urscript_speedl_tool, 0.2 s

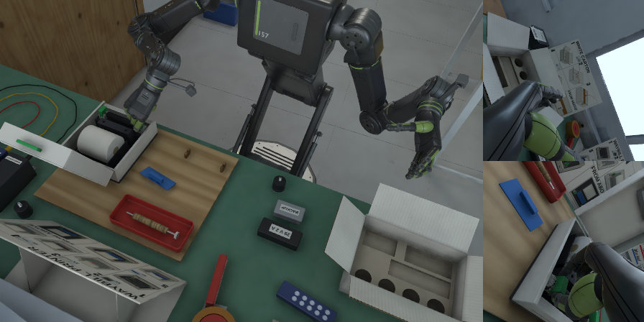R -265 915 836, -32 93 16, -40 2 -92, 12, tips 14 28 124, 17 64 125, 7 45 62, -10 43 56, -22 42 51. L 414 694 584, -89 -1 -46, -43 -35 84, 96, tips 15 12 123, 21 -106 124, 4 -106 125, -13 -107 122, -28 -104 102. Base. Camera 1004, 4 79 61, 100 -5 0

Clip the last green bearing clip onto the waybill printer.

speedl(in_tool([0.002, -0.001, 0.002, 0.00, 0.00, 0.00]), a=5) # right
rq_move(213) # right
set_thumb([-0.004, -0.049, 0.009]) # right
set_index([-0.003, 0.046, 0.008]) # right
set_middle([0.000, 0.000, 0.000]) # right
set_ring([0.000, 0.000, 0.000]) # right
set_little([0.000, 0.000, 0.000]) # right
speedl(in_tool([0.000, 0.001, -0.002, 0.00, 0.00, 0.00]), a=5) # left
rq_move(0) # left
set_thumb([0.000, 0.000, 0.000]) # left
set_index([0.000, 0.000, 0.000]) # left
set_middle([0.000, 0.000, 0.000]) # left
set_ring([0.000, 0.000, 0.000]) # left
set_little([0.000, 0.000, 0.000]) # left
set_base([0.000, 0.000, 0.00])
